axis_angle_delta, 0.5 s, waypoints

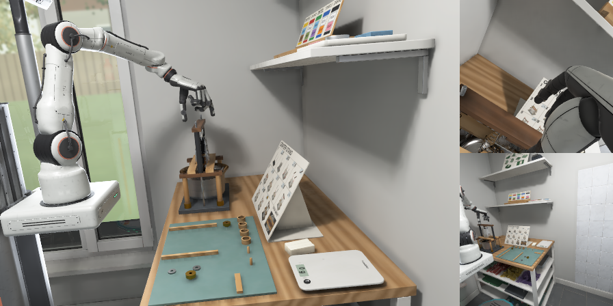R 507 406 401, 11 -1 -99, 99 -5 11, 74, tips 21 4 179, 27 130 180, 7 68 141, -14 57 94, -30 55 85. Base. Camera 589 -1141 554, 3 98 -21, 100 -5 -8

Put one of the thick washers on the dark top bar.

position: 0.0 0.0 0.0; gripper: 10.0; thumb: 0.0 -2.0 -0.4; index: -0.6 1.8 -0.4; middle: 0.1 -0.7 -3.6; ring: 0.0 0.1 -0.1; little: 0.0 0.0 0.0
base: 0.0 0.0 0.0
